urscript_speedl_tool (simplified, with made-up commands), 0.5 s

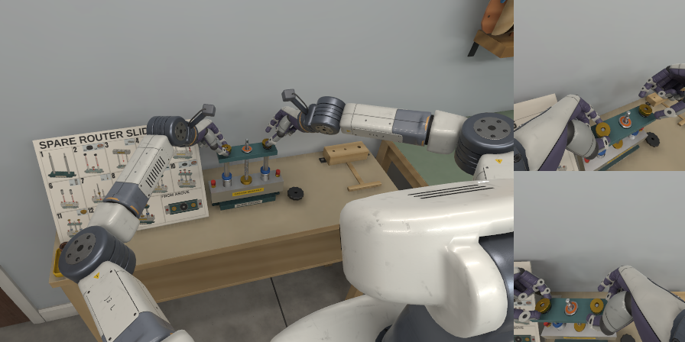R 57 642 807, -60 80 1, 2 0 100, 29, tips 15 16 124, 15 78 126, 6 43 74, -10 40 66, -21 40 59. L -67 666 777, 60 80 7, 12 0 -99, 12, tips 16 -28 124, 15 -64 125, 7 -45 63, -11 -43 56, -22 -42 51. Base. Camera 890, 2 70 72, 100 -4 0

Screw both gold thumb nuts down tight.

right: speedl(in_tool([-0.006, 0.003, 0.008, 0.41, 0.00, -0.53]), a=5)
right: rq_move(177)
right: set_thumb([0.000, 0.000, 0.000])
right: set_index([0.000, 0.000, 0.000])
right: set_middle([0.000, 0.000, 0.000])
right: set_ring([0.000, 0.000, 0.000])
right: set_little([0.001, -0.002, 0.003])
left: speedl(in_tool([0.000, 0.000, 0.000, 0.00, 0.00, 0.00]), a=5)
left: rq_move(255)
left: set_thumb([0.000, 0.000, 0.000])
left: set_index([0.000, 0.000, 0.000])
left: set_middle([0.000, 0.000, 0.000])
left: set_ring([0.000, 0.000, 0.000])
left: set_little([0.000, 0.000, 0.000])
set_base([0.000, 0.000, 0.000])
